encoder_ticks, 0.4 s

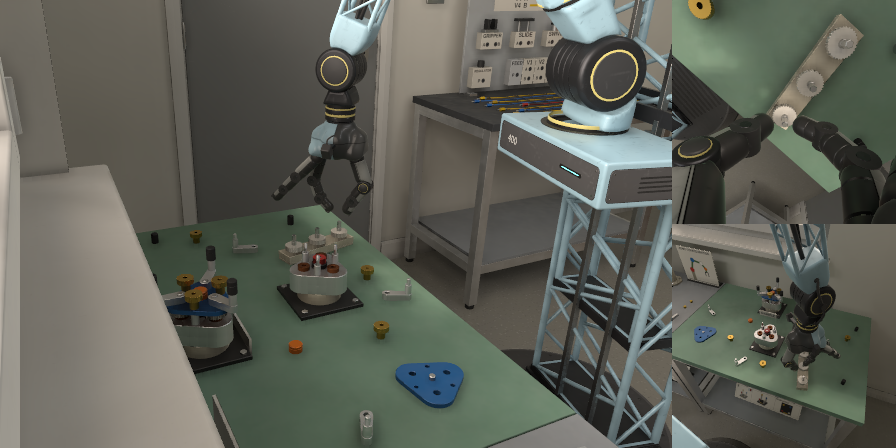R joints 3 30 -13 132 19 20 -1, 520 -122 104, 0 -1 -100, 85 -52 1, 18, tips 0 -23 176, 30 123 159, 0 19 178, -30 124 157. Torso joints 480. Base. Camera 792 1020 562, -21 -89 -40, -98 22 2
2087,2391,1901,3544,2262,2271,2039,18,0,-23,176,30,123,159,0,19,178,-30,124,157,480,0,0,2048

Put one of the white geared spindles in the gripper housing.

2122,2401,1911,3546,2269,2260,2019,19,0,-23,175,30,125,157,0,20,179,-30,124,158,480,0,0,2048
